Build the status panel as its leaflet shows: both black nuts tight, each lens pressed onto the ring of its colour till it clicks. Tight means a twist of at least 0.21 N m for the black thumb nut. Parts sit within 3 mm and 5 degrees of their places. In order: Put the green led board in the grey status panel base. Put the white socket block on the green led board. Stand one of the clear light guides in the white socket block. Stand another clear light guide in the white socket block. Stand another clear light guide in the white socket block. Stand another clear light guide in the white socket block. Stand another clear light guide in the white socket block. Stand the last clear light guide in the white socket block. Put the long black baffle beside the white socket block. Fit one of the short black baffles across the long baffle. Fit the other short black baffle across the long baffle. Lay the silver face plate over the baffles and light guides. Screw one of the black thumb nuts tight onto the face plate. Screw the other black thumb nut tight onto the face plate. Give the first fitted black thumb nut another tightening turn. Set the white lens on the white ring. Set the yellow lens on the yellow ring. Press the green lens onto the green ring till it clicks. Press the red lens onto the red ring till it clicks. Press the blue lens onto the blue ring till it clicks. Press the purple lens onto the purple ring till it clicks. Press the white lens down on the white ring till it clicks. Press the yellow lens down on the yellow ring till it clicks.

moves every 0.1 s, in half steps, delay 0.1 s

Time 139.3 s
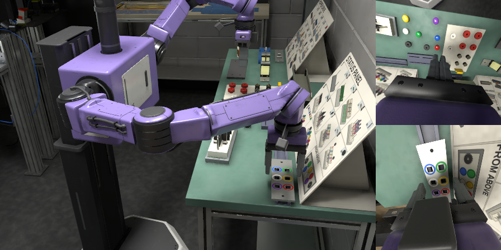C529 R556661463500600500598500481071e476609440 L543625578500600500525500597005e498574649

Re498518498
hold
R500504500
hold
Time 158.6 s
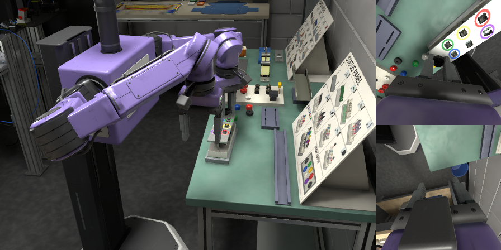C529 R502625455500600500597500474070e431595417 L524647531500600500403500476025e531615612

L500502500500648500500e499558484
L500502500500610500500
L500502500500558500514
L500500500500482500511
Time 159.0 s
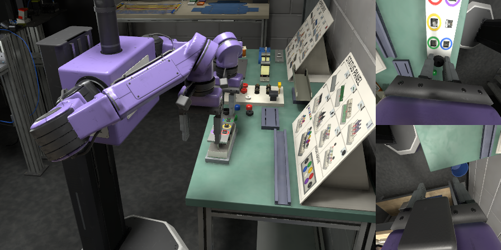C529 R502625455500600500597500474070e431595417 L524647531500600500412500547025e531622610

L500500500500418500500e502472512
L500498500500374500500
L498498500500354500500e501446520
L500498500498346500500
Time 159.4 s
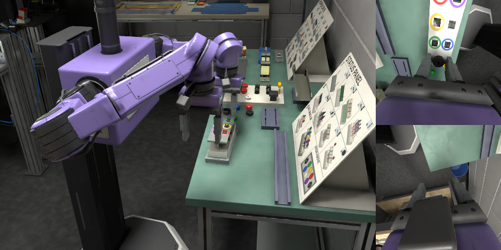C529 R502625455500600500597500474070e431595417 L524647531500600500401500511036e531616611

L500500500498344500500e495440515
L500500500498344500500
L500500500498344500500e492440511
L500498500500344500500
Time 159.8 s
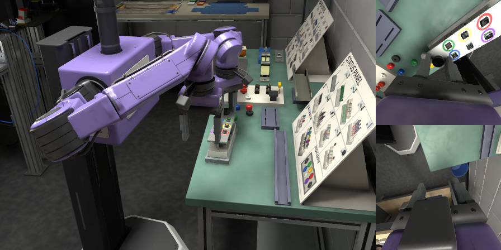C529 R502625455500600500597500474070e431595417 L524647531501600500425500434036e530607614

L500498500500344500500e490444509
L500500502500344500500
L500500500498344500500
L500500500498344500500e483440507
